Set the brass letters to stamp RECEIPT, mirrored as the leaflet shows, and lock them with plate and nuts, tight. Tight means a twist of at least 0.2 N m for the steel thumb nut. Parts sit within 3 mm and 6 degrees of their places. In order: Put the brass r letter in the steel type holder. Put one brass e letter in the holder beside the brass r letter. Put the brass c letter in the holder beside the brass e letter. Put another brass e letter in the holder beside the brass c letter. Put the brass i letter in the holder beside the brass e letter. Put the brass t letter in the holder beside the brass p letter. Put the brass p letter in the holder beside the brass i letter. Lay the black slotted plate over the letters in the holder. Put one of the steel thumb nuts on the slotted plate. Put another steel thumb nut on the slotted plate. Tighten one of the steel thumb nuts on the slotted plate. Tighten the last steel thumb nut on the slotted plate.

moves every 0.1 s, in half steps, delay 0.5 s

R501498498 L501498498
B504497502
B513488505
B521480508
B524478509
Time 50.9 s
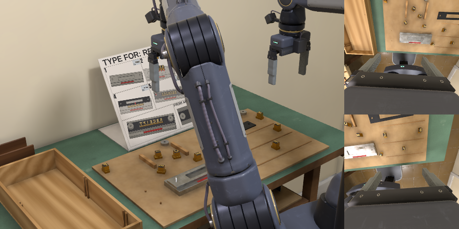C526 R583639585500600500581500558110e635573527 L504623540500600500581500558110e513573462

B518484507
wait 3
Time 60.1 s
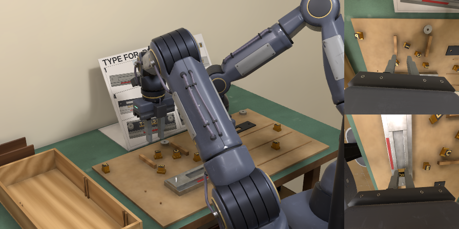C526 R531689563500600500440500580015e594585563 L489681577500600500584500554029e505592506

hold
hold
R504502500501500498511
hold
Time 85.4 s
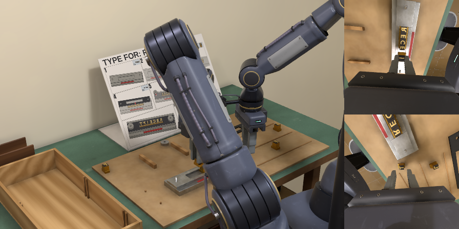C526 R555687570500600500475500597029e614578558 L518687553500600500560500420015e502583491

L504502500
L504500501
hold
L503500499
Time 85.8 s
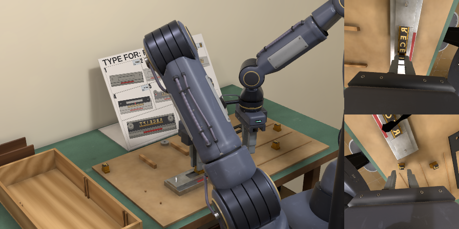C526 R555687570500600500475500597029e614578558 L518692553500600500560500420015e502585494

hold
R501502498 L501500498502500501511
R503516499
R503532499
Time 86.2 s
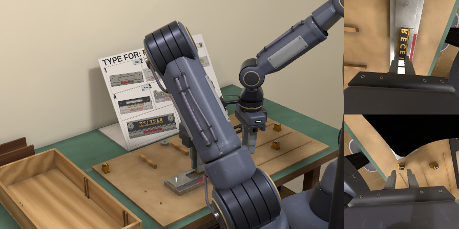C526 R555687570500600500475500597029e614578558 L519692553500600500560500420015e502585494

R503538499
R501536498
R501522498
R501508498500498500479
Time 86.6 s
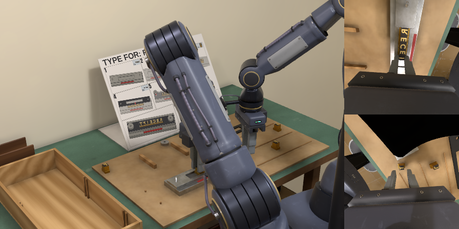C526 R556689570500600500475500597029e613578559 L519692553499600500560501420015e502585494

hold
hold
hold
hold
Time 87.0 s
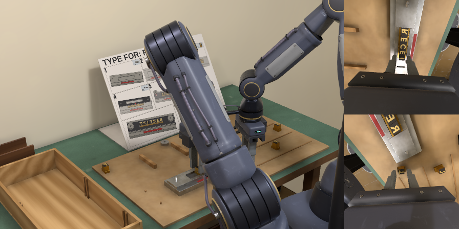C526 R556696570500600500475500597029e609580562 L519693553500600500560501420026e502585494

hold
L501496498500500500503
L501480498
L494462500
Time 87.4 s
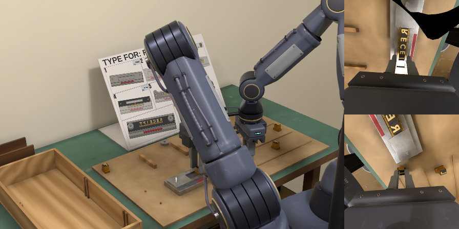C526 R556696570500600500474500597015e609580562 L519692553500600500560501420026e502585494

L457462505500502500500
L418474511
L393488516501504498500
R501496498 L386498518500506500500
R501480496 L379504518
R503458497500504500500 L380504516500504500500
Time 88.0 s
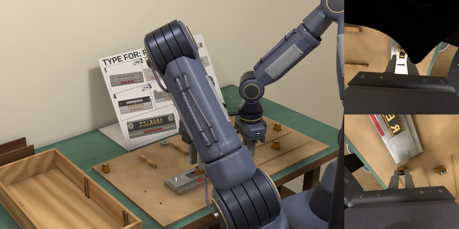C526 R556696570500600500474500597015e609580562 L515687554499600500560501420029e501583491

R503438499500518500500 L382504516500504500500
R503430499500538500500 L381504518502504501500
R504450500500568500500 L384504517502504501500
R509480499500594500500 L391504516499504502500
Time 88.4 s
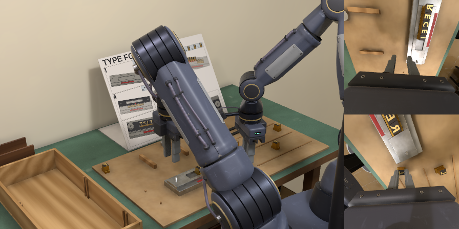C526 R556696570500600500474500597015e610580561 L494685558500600500557500418029e493588490

R510496497501608498500 L416504512499504502500
R510498497500610500500 L445502509
R510496497500610500500 L473498504
R511496498500612500500
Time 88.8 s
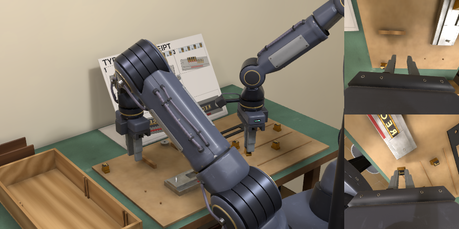C526 R556683570500600500494500600015e617576555 L468687562501600500555500416029e484597493

R509496499500610500500
R509498499500608500500
R509498499500610500500
R509496499500608500500
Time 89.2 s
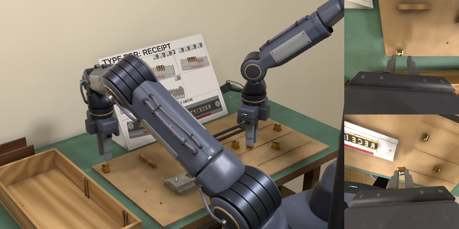C526 R558682570500600500575500567015e616574551 L451687565501600500553500415029e480604496

R510496497502606501500
R510498497502598501500
R507498498500578500500
R504498500500552500500 L501498498
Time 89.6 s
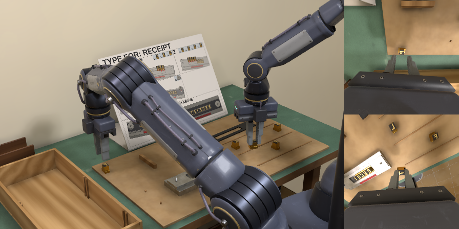C526 R560682570500600500600500501015e616573547 L451687565500600500553500415029e480604496

R503498499500528500500
hold
R503498499
hold
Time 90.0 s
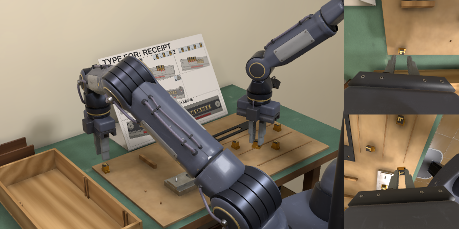C526 R561681570500600500573500432015e616572544 L451687565500600500553500415029e480604496

hold
hold
L503498499
R503498499
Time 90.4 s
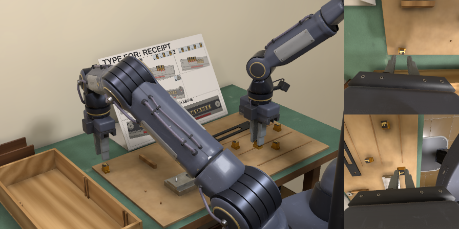C526 R562681570500600500560500420015e616572544 L451687565500600500553500415029e480604496

L502498501
R503500499
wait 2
L503516499
L504534500
L503540499
L501534498
L501522498
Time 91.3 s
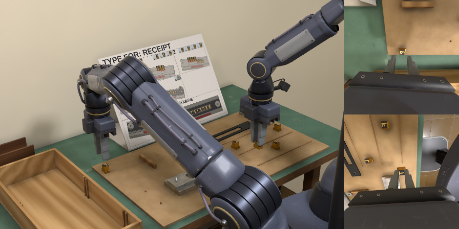C526 R562681570500600500560500420015e616572544 L451687565500600500553500415029e480604496

R503498499 L503510499500500500479
hold
L501498498
hold
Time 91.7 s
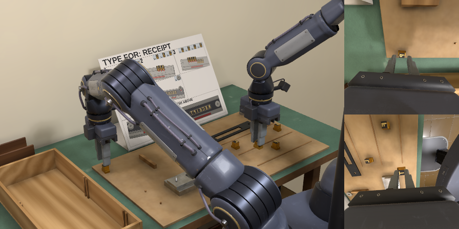C526 R562681570500600500560500420015e616572544 L452694565500600500553500415029e479607498

hold
L503498499
L503494499
L503476499
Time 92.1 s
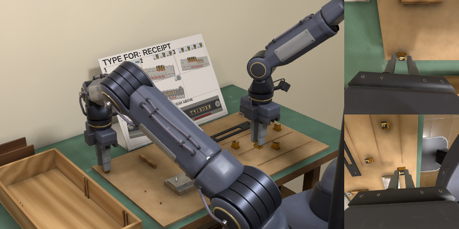C526 R562681570500600500560500420015e616572544 L452696565500600500553500415017e479607498

L505454498
L524436494
L547434488
L583458481500496500500
L610486476
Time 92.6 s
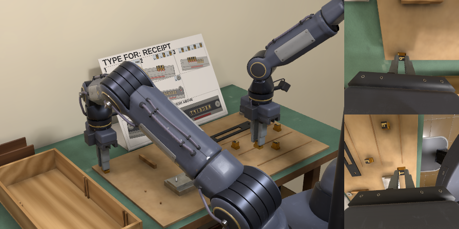C526 R562681570500600500560500420015e616572544 L452696565500600500553500415015e479606498

L622500472500496500500
L622502472500494500500
L625502471
L625502471499496497500
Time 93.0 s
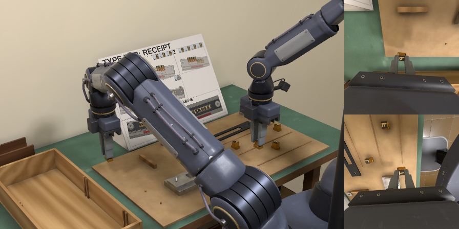C526 R562681570500600500560500420015e616572544 L462683563500600500554500416015e484597492

L620502472499494497500
L613502473500494500500
L587500480e522488500
L560500485
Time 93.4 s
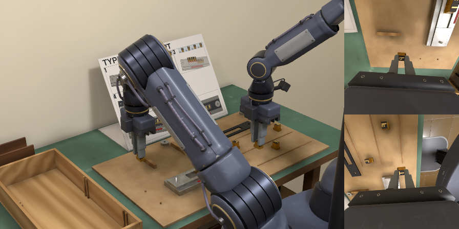C526 R562681570500600500560500420015e616572544 L485684558499600500557501418015e493587488

L529500492
hold
L503498499
L501498498500498500500
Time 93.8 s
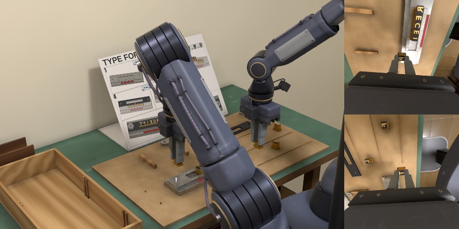C526 R562681570500600500560500420015e616572544 L510684552499600500560501420015e500582487

hold
L500498500500500500500
hold
L501502498
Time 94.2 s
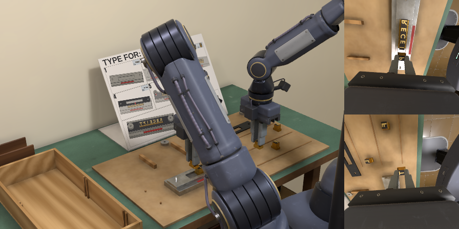C526 R562681570500600500560500420015e616572544 L515685550500600500560500420015e501582487

L501514498
L502524501
L502526501
L501522498
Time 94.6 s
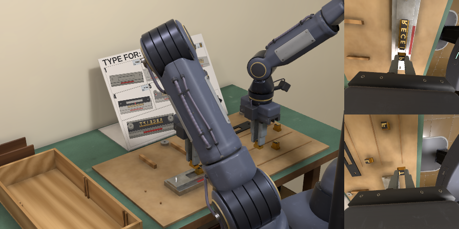C526 R562681570500600500560500420015e616572544 L515685551500600500560500420015e501582487

L501518496
L503514499
L504510501
L506504502
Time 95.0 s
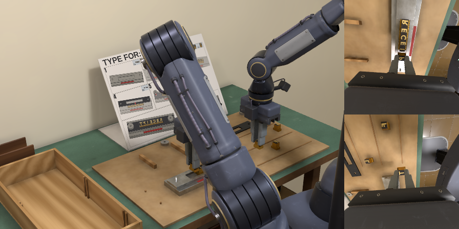C526 R562681570500600500560500420015e616572544 L515689551500600500560500420015e501583490

hold
hold
hold
L503500499500500500511
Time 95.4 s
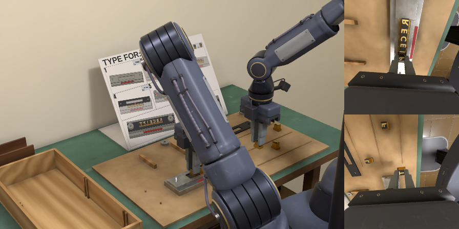C526 R562681570500600500560500420015e616572544 L515692551500600500560500420015e500585492

hold
hold
hold
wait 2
L501486498500500500512
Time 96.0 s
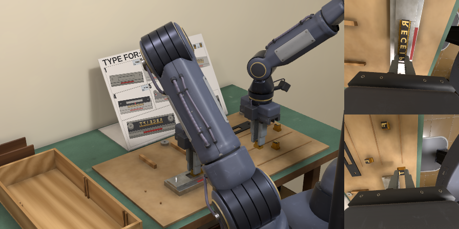C526 R562681570500600500560500420015e616572544 L516693551500600500560500420021e500585492

L498466499
R491498495 L477450499500480500500
R477500487 L440444500500448500500
R453502477 L408446501500422500500
R428504465 L390452502500408500500
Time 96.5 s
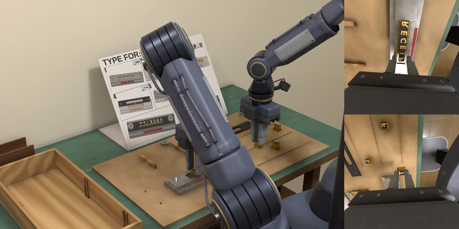C526 R562681570500600500560500420015e616572544 L516692551500600500560500420038e501584492

R411504459e430512503 L383456502500404500500
R406504455 L383458502500404500500
R402506453 L385458503499402502500
R402506453 L388460501499404502500
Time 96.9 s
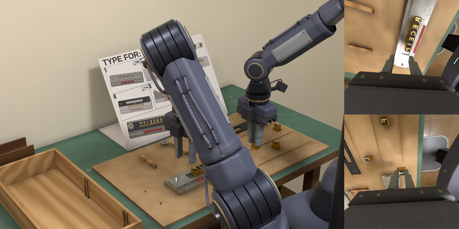C526 R557682568500600500560500420015e611572544 L504681552500600500583500445038e501581485

R402506453 L386460501499402502500
R407504457 L388460501500406500500
R422504463 L405464502500418500500
R444502472 L429474500501440503500
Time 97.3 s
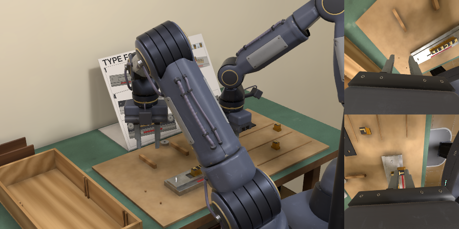C526 R536683559501600500560500420015e595575543 L479671553500600500599500514038e499582483

R470500484 L461482502501464503500
R490498494 L487492501499486502500
hold
hold
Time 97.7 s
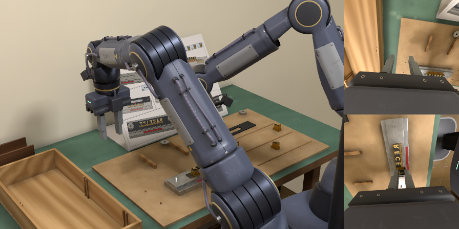C526 R516684550501600500560499420015e579580540 L455663554501600500567500574038e495586488

hold
hold
hold
R504498501
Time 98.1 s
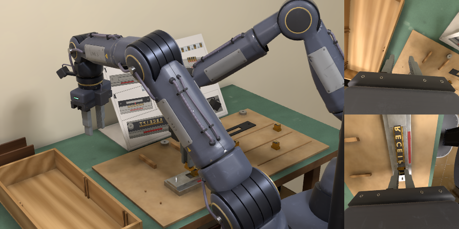C526 R512685548500600500560500420015e576582538 L450661554500600500554500584038e494588491

hold
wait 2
R503510499
R504522500
R506524502 L503498499
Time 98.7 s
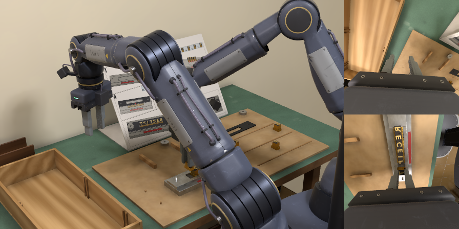C526 R512685548500600500560500420015e576582539 L450661554500600500555500584038e494588490

R506518502
R504514501
R502512501
R503512499
R503510499
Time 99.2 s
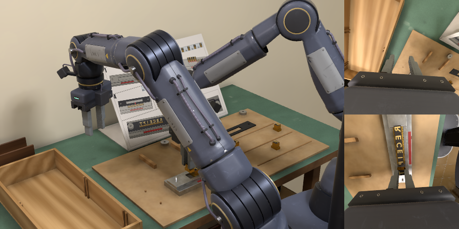C526 R512688548500600500560500420015e575583539 L450661554500600500555500584038e494588490

R503506499
hold
hold
R502500501500500500511
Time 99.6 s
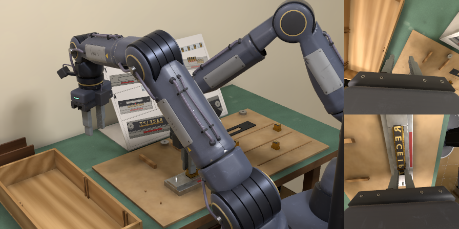C526 R512691549500600500560500420015e573584539 L450661554500600500555500584038e494588490

hold
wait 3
R503500499
R503488499500500500528
R503466499
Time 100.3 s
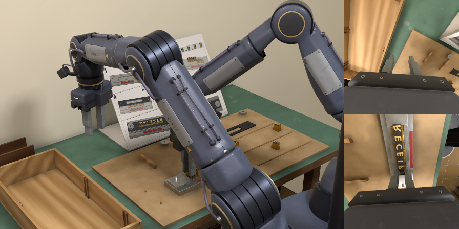C526 R512692549500600500560500420015e573584539 L450661554500600500555500584038e494588490

R512456520499476502500
R527464551499434502500
R538478579500402500500
R542492589500388500500e544508579
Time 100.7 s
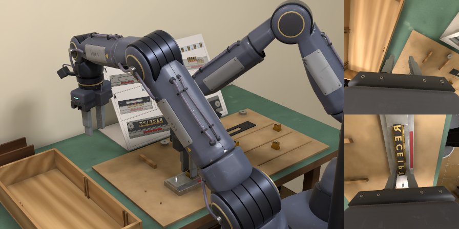C526 R512692549500600500560500420040e573584539 L450661554500600500555500584038e494588490

R544498592500384500500e546514580
R545500593500382500500
R544498590500382500500
R544498590502382501500
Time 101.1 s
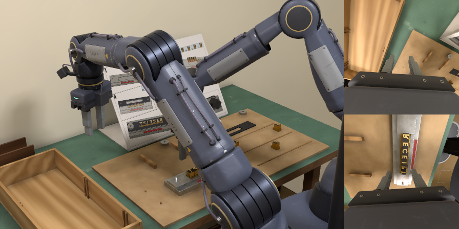C526 R516685556500600500582500443054e581582547 L450661554500600500555500584038e494588490

R542500589502384501500
R545500593501382498500
R544500592500382500500
R544500590500382500500
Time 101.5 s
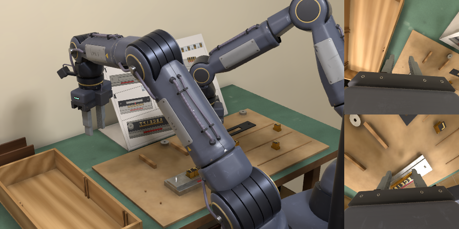C526 R525685576500600499597500526054e592585562 L450661554500600500555500584038e494588490

R543500588502386501500
R541500587502386501500
R536500574500404500500
R527498553500430500500
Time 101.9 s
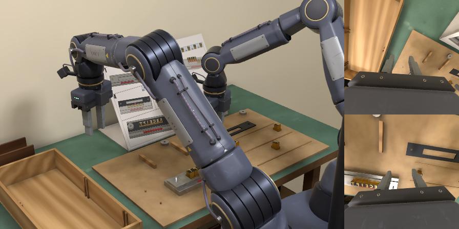C526 R535685596500600500542500591054e601590573 L450661554500600500555500584038e494588490

R516498532502456501500
hold
R502498501501496498500
hold
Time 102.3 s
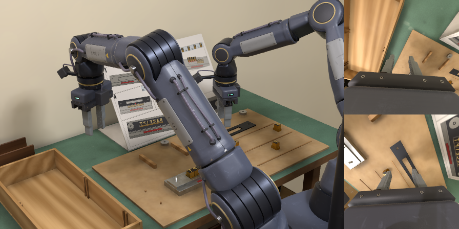C526 R544685615500600500461500592054e609597582 L450661554500600500555500584038e494588490

hold
R501518496502500501493e503512510
R501540496e501520515
R503550497e494522515
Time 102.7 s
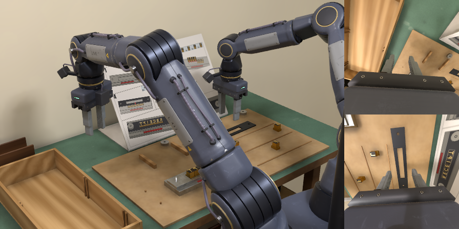C526 R547685621500600500437500578054e610599583 L450661554500600500555501584038e494588490

R501550496e490520513
R501546498
R503540499
R503522499
